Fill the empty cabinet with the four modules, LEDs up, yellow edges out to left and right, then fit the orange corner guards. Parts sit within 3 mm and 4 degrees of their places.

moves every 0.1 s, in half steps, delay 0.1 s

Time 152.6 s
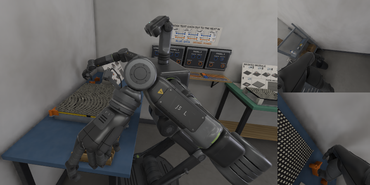C526 R384638599516585549402508517021t515522624i515572625m506544574r490540566l479539559e473565572 L482572316500600500572500569095t515508624i524399626m507399625r490460566l478461560e565565316

R510536535
R508542527
R505544513
R503540505
R500532500
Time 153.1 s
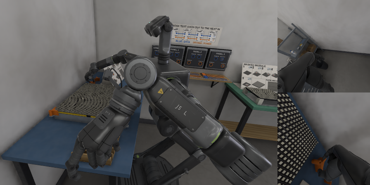C526 R386648606516585549402509517021t515522624i515572625m506544574r490540566l479539559e471570570 L482572316500600500572500569095t515508624i524399626m507399625r490460566l478461560e565565316

R500522500
hold
hold
R500498498
hold
R500496498
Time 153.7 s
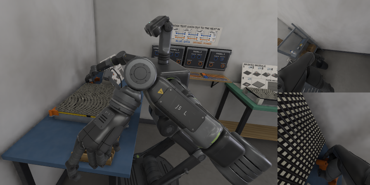C526 R386652606516585550402509517021t515522624i515572625m506544574r490540566l479539559e470571569 L482572316500600500572500569095t515508624i524399626m507399625r490460566l478461560e565565316

R497488493e500486498
R497478487e502486502
R493464478500498500500e507482506
R494452474
R491444469
